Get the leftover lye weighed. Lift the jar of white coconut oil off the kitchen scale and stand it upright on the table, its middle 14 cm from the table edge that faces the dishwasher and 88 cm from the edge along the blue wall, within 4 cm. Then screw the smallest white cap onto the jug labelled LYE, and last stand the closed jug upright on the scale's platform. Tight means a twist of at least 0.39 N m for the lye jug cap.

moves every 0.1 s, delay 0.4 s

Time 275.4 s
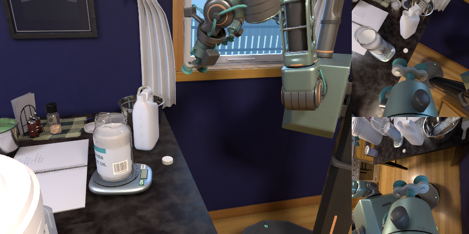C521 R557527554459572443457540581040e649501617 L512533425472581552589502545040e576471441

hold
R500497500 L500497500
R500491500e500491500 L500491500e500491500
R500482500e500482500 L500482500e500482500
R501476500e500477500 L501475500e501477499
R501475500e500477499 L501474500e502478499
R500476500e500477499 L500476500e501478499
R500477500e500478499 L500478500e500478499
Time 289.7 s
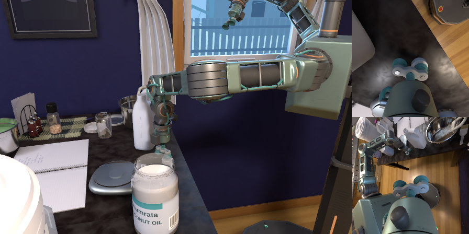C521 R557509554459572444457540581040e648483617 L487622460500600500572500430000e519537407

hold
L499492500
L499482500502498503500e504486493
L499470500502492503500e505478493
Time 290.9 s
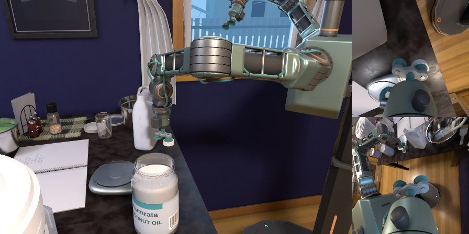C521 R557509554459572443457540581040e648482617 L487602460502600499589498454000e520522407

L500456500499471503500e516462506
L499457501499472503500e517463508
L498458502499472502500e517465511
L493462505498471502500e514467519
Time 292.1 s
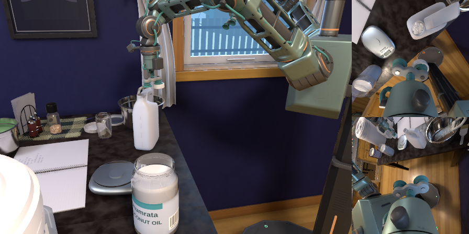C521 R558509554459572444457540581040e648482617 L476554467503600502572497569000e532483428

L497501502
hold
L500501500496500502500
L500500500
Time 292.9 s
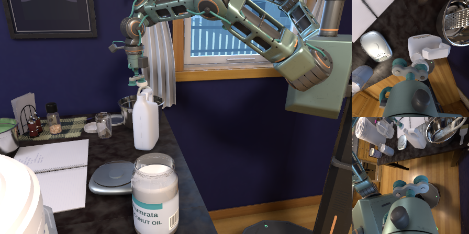C521 R557509554459572444457540581040e649482617 L463556477501600502556498583000e526487444

L498509499
L497513499
L497515499
L498513500
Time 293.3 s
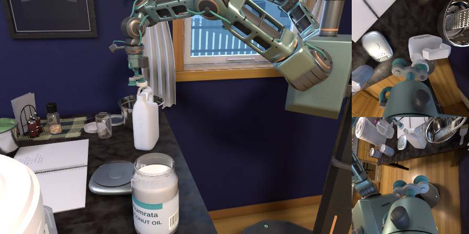C521 R557509554459572443457540581040e648482617 L463556477500600501556499583000e526487444

L500509500
L500505500499500500500
hold
hold
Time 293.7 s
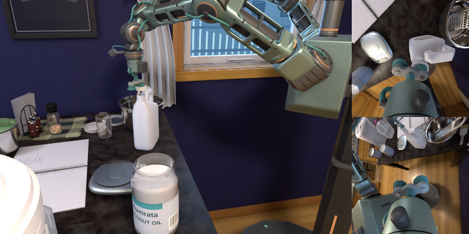C521 R557509554459572443457540581040e648482617 L462561476500600501556499583000e524490444

hold
L500501500
L500502500
L500504500
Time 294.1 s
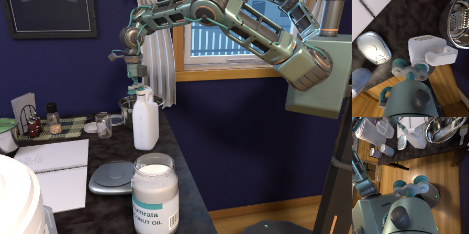C521 R557509554459572443457540581040e648482617 L462563477502600503556497583000e523491443

L500504500
L500504499
L500504499
hold
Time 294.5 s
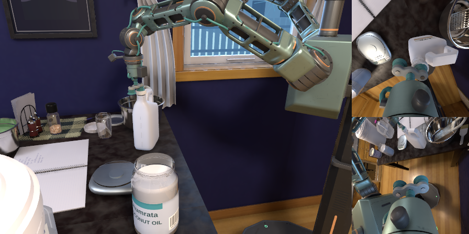C521 R557509554459572443457540581040e648482617 L462564477502600503556497583000e523492443

hold
L500500501497499502500
L500500500496499502500
hold
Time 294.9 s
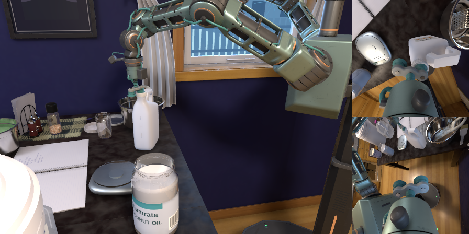C521 R557509554459572443457540581040e648482617 L462566476502600502556497583000e522492442

R499501499 L500500500496500502500
R496506497503499503500 L500501500
R493513494506498506500 L500503500496499502500
R488521491509497510500 L500504500495499502500
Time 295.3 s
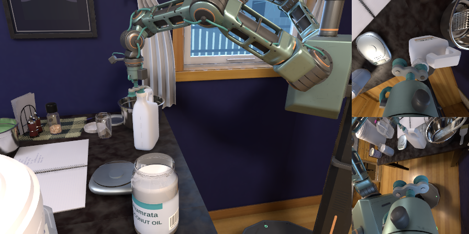C521 R557509554459572443457540581040e648482617 L462566476501600502556498583000e523492442

R483528488511495514500 L499503500494501503500
R479535485514494517500 L498503500495507503500
R476540483516494519500 L497504501495515503500
R475543482517493520500 L495504503495525503500
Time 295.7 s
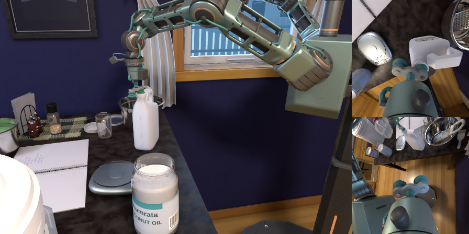C521 R555513552456572447453532582040e647482617 L462567476500600500556500583000e522492442

R474544481518493521500 L494505504495533503500
R474544481518493522500 L494505506496536504500
R474544481518493522500 L495505506497537504500
R474544481518493521500e457521488 L497505507497538504500
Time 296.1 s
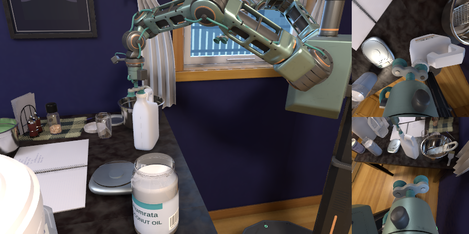C521 R546528546442569457442502581040e640482614 L462567477498600498568503573000e523492444

R473544481518493521500 L497505507497537503500
R473544481518493521500 L498505507498537503500
R474545481518493521500 L499505507499537503500
R474545481517493521500 L501505507500537503500
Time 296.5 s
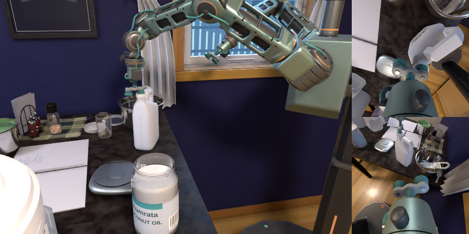C521 R536547537426558466439463570040e625485609 L460567480496600498596505529000e524490448

R474544480517492521500 L502505507500536503500
R474545481518492521500 L503505506500537503500
R474545482518493522500 L504505506501537502500
R474544482517493522500e465546459 L505505505501537502500
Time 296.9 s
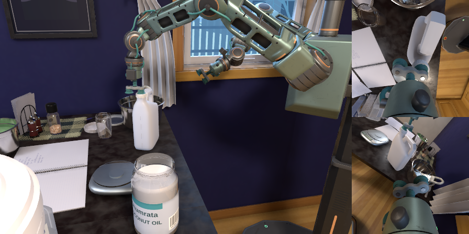C521 R525565529414541471450430551040e607498603 L460567483495600500597504476000e526488451

R475542482517493521500e469545453 L506504504501537502500
R478536483515493519500e477545459 L506504503502537501500
R482530485512494516500e487549474 L506504503502536501500
R486524489510496512500e496545488 L507504502502537501500
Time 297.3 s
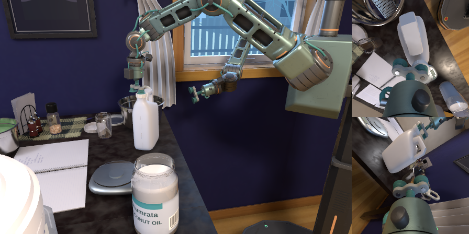C521 R515584521407521470471408526040e591519594 L461567486496600501570503429000e528485453

R490517493507498508500e501536497 L507504501502537500500
R495508496503498504500 L507504500502537499500
R498504499501499502500 L507504499503537499500
L507504497503537498500
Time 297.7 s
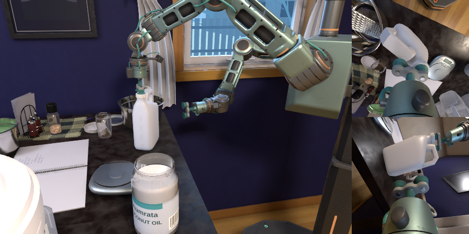C521 R506599514407504464494400505040e582538578 L464567487498600502524503403000e530482455

L507504496502537498500
L507504495502537498500
R499500500 L506504495502537497500
L505504494501537497500
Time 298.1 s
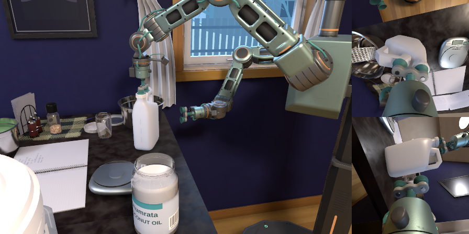C521 R505602513407500462500400500040e582548577 L467568487500600502470502405000e533479457

L504504493501537497500
L504504493501537496500
L503504492500537496500
L502504492500537496500
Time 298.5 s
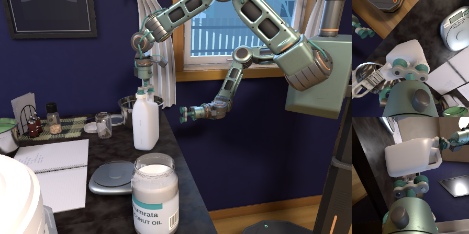C521 R504601513407500462500400500040e582548577 L470568485502600501425502433000e536477460

L501504493499534496500
L500504495499522496500
L500504498499509496500
hold
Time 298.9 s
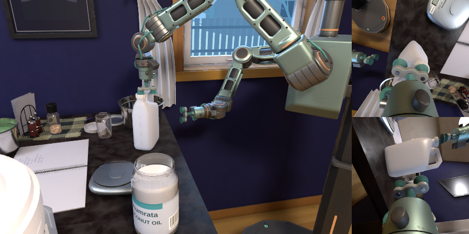C521 R504602513407500462500400500040e582548577 L471568482502600499402502481000e538476464

hold
hold
hold
R499501500
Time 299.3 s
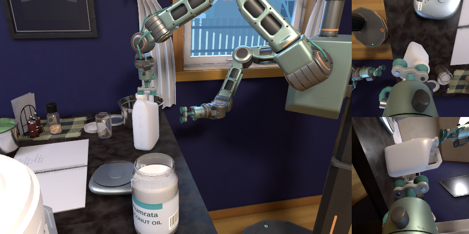C521 R504601513407500462500400500040e582548577 L471568480503600498400503508000e539476466

hold
R499501500
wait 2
L501495500500499497500
L503488501501498498500
L509486504501494499500
L517488508502489499500
L524492512502484498500
L527496513502481498500
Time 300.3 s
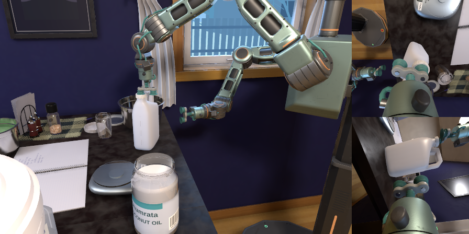C521 R504602513407500462500400500040e582548577 L472567480503600498400503507000e539475466

L527498513502480497500
L526498513502481497500
R500500500 L525498512502482498500
L523499511502483498500
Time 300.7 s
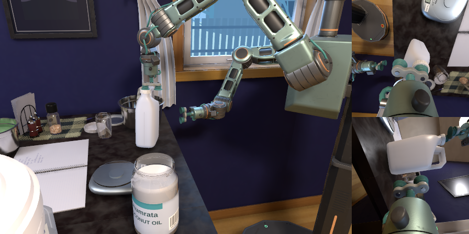C521 R504602513407500462500400500040e582548577 L477564483501600499400501493000e544470466

L518502509502488498500
L512506507502492498500
L506509504502495498500
L501509501
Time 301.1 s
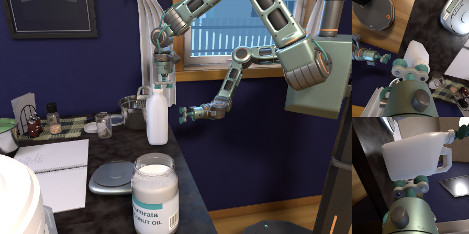C521 R504602513407500462500400500040e582548577 L488564488500600500406500465000e550466464

L500505500
hold
hold
hold
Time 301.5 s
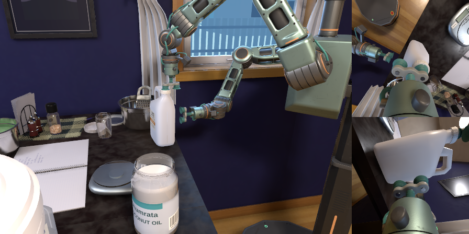C521 R504602513407500462500400500040e582548577 L494566491500600499412500453000e551465465

R493500496500501500460
R486500491500503500500
R480501486500504500500e500515491
R476501485500504499500e500520491
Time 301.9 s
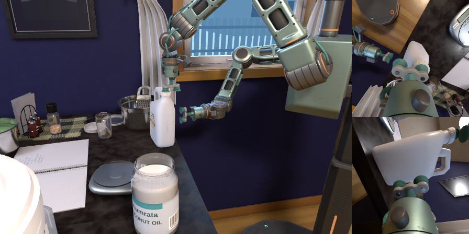C521 R504602513407500462500400500040e582548577 L494568491500600500412500453000e551465464

R478501488500503499500
R484500492
R489500495
R493500497
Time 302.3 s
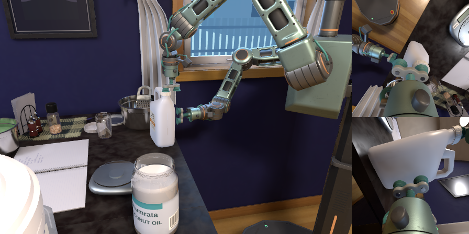C521 R499602510406499466501400500000e581551574 L494568491500600500412500453000e551465464

R495499498
hold
L501501500
hold
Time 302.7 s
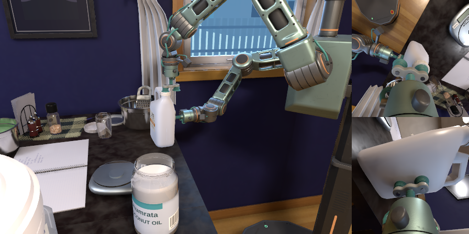C521 R491602506405500468500400500000e581556570 L493568491500600500412500453000e551465464

L499504496503501496500
L498508494502504494500
L497512492502507493500
R494501493 L498515491502511492500
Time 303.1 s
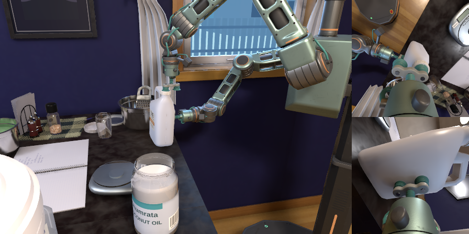C521 R491602506406498467502400501000e581557568 L494567492499600499412499452000e551465464

L499515491503515491500
L500515492502517491500
L500515493501518491500
L499514494501518492500
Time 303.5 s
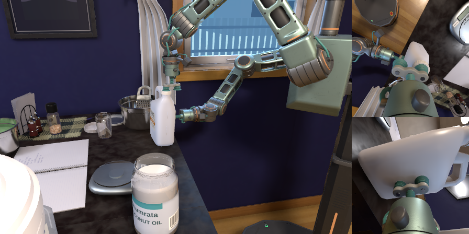C521 R492602507406499467501400500000e581558566 L494567492501600499410500457000e548467463

L499513494500518493500
L499513493500518494500
L499513493500518494500
L499513493499519494500
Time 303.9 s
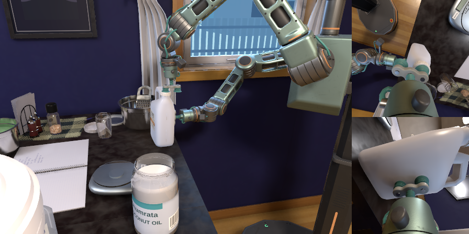C521 R492602507405500468500400498000e581559565 L495568490506600500403505478000e546468463

L498512493499519494500
L498513494499519494500
L498513494498518494500
L499512495498512495500
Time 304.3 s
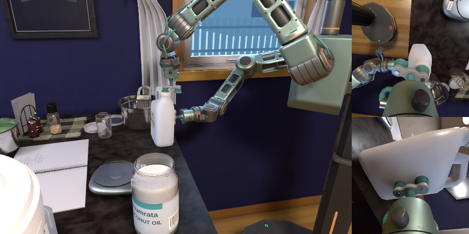C521 R492602506405500468500400498000e581559564 L495568488507600498400507500000e546469464

L499512496498506495500
hold
hold
R494500496497500500530 L499510497499502497500
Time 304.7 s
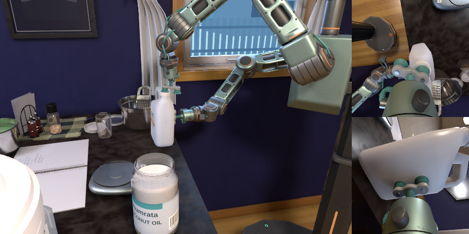C521 R492602506405501468500400497000e581559564 L494568487507600496403508524000e546469467

L499508497500502498500
L498505498500502499500
R496500498 L498502499501502501500
R506501503 L499500501501501501500
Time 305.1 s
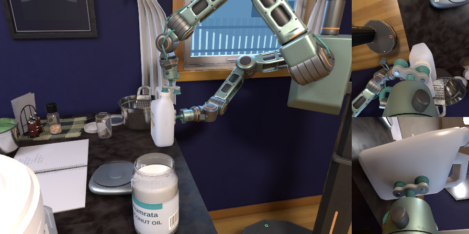C521 R492602506405501468500400497000e580559563 L494569487507600496404508527000e546470468

R519498513498500498500 L505496508500501501500
R534495526499501495500 L510488518
R543494530501501491500 L510477519496501500500
R541493524504500484500 L507463510
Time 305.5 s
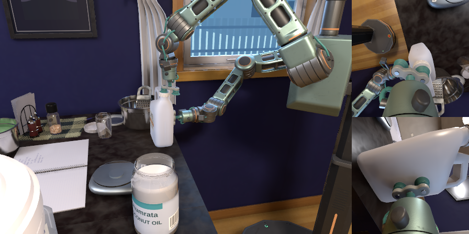C521 R490602504405500468500400498040e581558565 L492569484504600499404504529000e549468468

R531492512506500477500 L499457491
R523493499509500474500 L483467460
R518495496509500474500 L471483439
R515496499508500476500 L467494433
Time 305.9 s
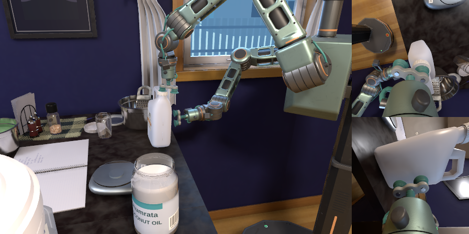C521 R500602508405509469492400497040e582549578 L492565485501600499404502529000e556464470

R516495507507500479500 L471497439
R516495511505500485500 L475496446
R512495508503501490500 L476496444
R505498501502501494500 L473499438
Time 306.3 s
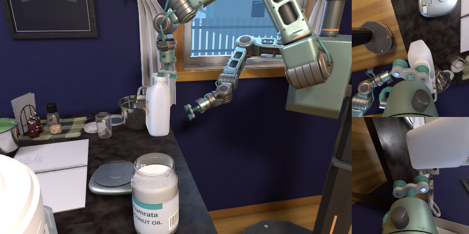C521 R512599512414542471460409487040e586536589 L489552475501600499404501529000e558461463

L470501434
R499501497 L470501436
L474499442
L479500450
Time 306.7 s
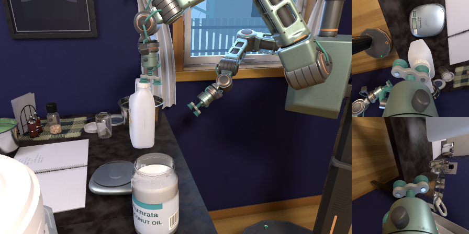C521 R517597515426562475441422480040e587528589 L477551451501600498405501530000e549465454

L484503460
L490510474
L496515489
L500514497
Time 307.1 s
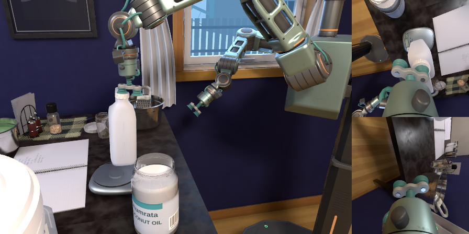C521 R517597514427564476439423479040e587527588 L465552424502600499404502529000e539472442

L502509500
L502503501
hold
L500500498
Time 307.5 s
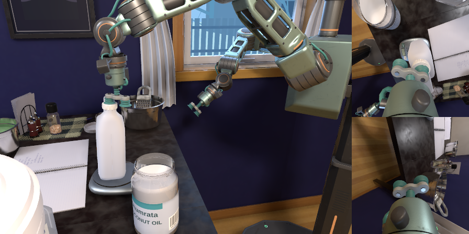C521 R517597514427564476439423480040e587527589 L460556413501600498404502529000e534478436

hold
hold
L501500500499500498500
R501499501
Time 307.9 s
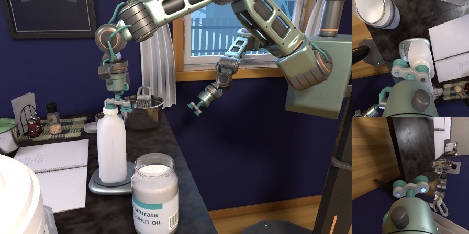C521 R518597514427564476439423480040e587527588 L460559414501600499404501529000e533479436

R501499500 L501500499
R501499500
hold
hold
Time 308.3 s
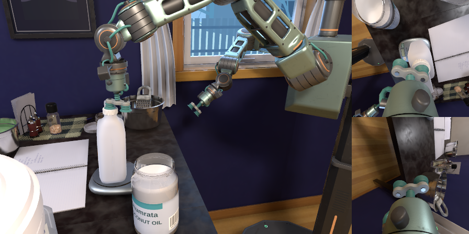C521 R517597514427564476439423480040e587527588 L460559413501600499404501529000e533479435

hold
L500500499502500496530
hold
hold
hold
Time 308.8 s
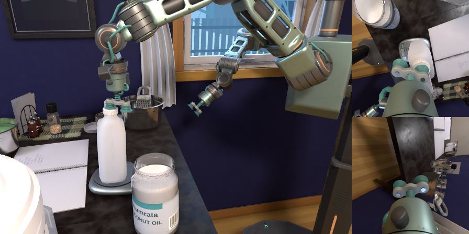C521 R518597514427564476439423480040e587527589 L460559413500600499404501529000e533479436

hold
hold
hold
hold
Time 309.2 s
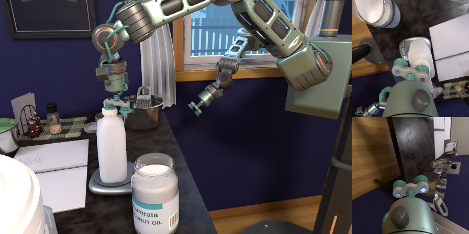C521 R518597514427564476439423480040e587527589 L460559413503600501404502529040e533480434

L502496500
L505488501
L510482503499501504500
L516479505497501510500
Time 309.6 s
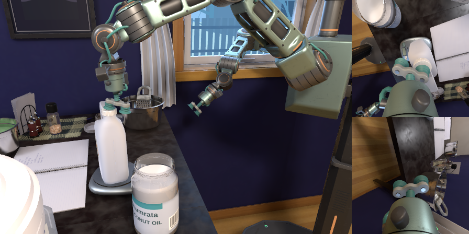C521 R518597514427564476439423480040e587527589 L460559413504600501404503529040e532481434

L522480506496500517500e538463519
L526483507495500522500
L528486507494500525500
L528488506494500526500e544473532
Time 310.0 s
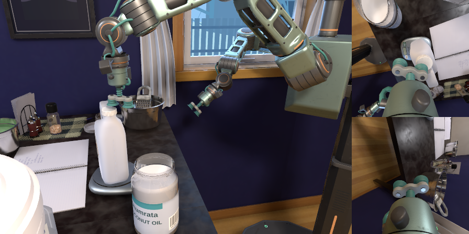C521 R518597514427564476439423480040e587527589 L462554414500600500405500530040e535477435

L527489505494500525500e538482539
L526490506494500525500e532490543
L525490506494500524500e525495541
L522490505495500521500e518499534
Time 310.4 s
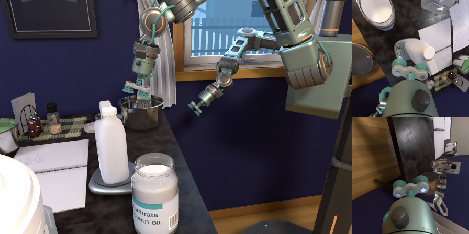C521 R518597514427564476439423480040e587527589 L474547417467594492409471531040e553462445

L517493504497500516500e511501525
L511496502498500511500e506503517
L506498501498500507500e503502510
Le501501504
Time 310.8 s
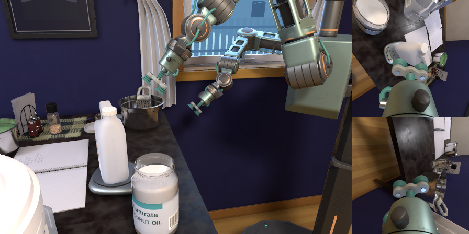C521 R518597515427564476439423480040e587527589 L485543419436575484425444535040e567456462

L501499500
hold
hold
hold
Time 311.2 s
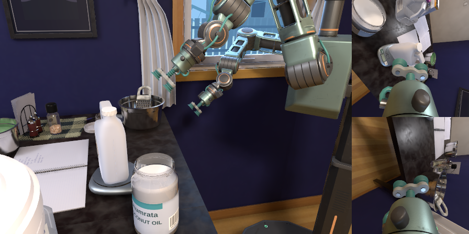C521 R518597514427564476439423480040e587527589 L489541420426564482434434537040e571457470

hold
hold
L500500500
hold
